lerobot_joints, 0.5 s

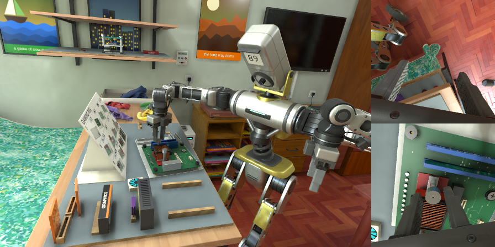R joints 82 71 -74 114 -89 98 -52, 386 -321 117, 0 0 -100, -100 -8 0, 31. L joints 114 80 -87 131 -69 107 -13, 290 300 208, 0 0 -100, 92 38 0, 71. Torso joints 403. Base. Camera 937 411 558, -65 -66 -36, -73 68 8
{"right_j1.pos": 81.5, "right_j2.pos": 71.5, "right_j3.pos": -74.2, "right_j4.pos": 114.2, "right_j5.pos": -89.3, "right_j6.pos": 98.3, "right_j7.pos": -52.0, "right_grip.pos": 28, "left_j1.pos": 113.7, "left_j2.pos": 79.8, "left_j3.pos": -86.7, "left_j4.pos": 131.0, "left_j5.pos": -69.0, "left_j6.pos": 106.9, "left_j7.pos": -13.1, "left_grip.pos": 64, "t1.pos": 402.5, "forward.pos": 0.0, "left.pos": 0.0, "turn_left.pos": 0.0}

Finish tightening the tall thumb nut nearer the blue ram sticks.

{"right_j1.pos": 80.3, "right_j2.pos": 71.6, "right_j3.pos": -74.7, "right_j4.pos": 114.4, "right_j5.pos": -90.3, "right_j6.pos": 96.9, "right_j7.pos": -51.7, "right_grip.pos": 28, "left_j1.pos": 113.6, "left_j2.pos": 79.9, "left_j3.pos": -86.7, "left_j4.pos": 131.1, "left_j5.pos": -69.0, "left_j6.pos": 106.9, "left_j7.pos": -13.1, "left_grip.pos": 64, "t1.pos": 402.6, "forward.pos": 0.0, "left.pos": 0.0, "turn_left.pos": 0.0}
